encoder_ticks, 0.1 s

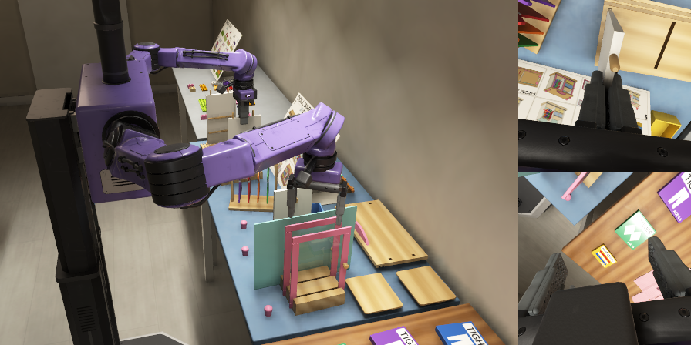R joints 154 72 30 113 -40 -105 4, 440 -370 348, 0 0 -100, 87 -50 0, 94. L joints 69 80 109 108 -59 -109 68, 456 396 250, -1 0 -100, -9 100 0, 7. Torso joints 828. Base. Camera 85 -1226 962, 22 84 -49, 97 -25 1
3803,2865,2393,3330,1589,849,2091,94,2831,2954,3290,3279,1378,804,2826,7,828,0,0,2048

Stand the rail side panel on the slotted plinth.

3803,2865,2393,3330,1589,849,2091,94,2821,2963,3285,3290,1355,832,2815,0,828,0,0,2048
